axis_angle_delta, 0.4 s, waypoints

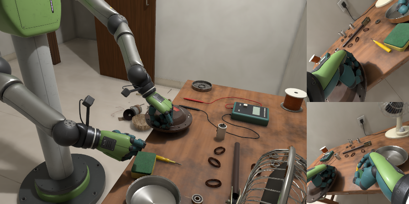R 731 -152 821, 8 86 -51, 100 -7 3, 5, tips 18 33 107, 18 61 108, 6 44 74, -10 40 66, -22 39 59. L 719 18 763, 9 0 -100, -100 -3 -9, 3, tips 18 -32 106, 19 -58 108, 6 -43 72, -10 -40 64, -21 -39 58. Camera 1103 -649 1318, -47 73 -50, 84 54 1

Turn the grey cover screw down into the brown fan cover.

right position: 0.0 0.0 0.0; rotation: -0.32 -0.76 0.57 0.2; gripper: 0.5; thumb: 0.0 -0.1 0.0; index: 0.0 0.0 0.0; middle: 0.0 0.0 0.0; ring: 0.0 0.0 0.0; little: 0.0 0.0 0.0
left position: -0.1 -0.1 0.1; rotation: 0.01 -0.01 1.00 27.5; gripper: 0.0; thumb: 0.0 -0.1 0.0; index: 0.0 0.4 0.0; middle: 0.0 0.0 0.2; ring: 0.0 0.0 0.2; little: 0.0 0.0 0.2
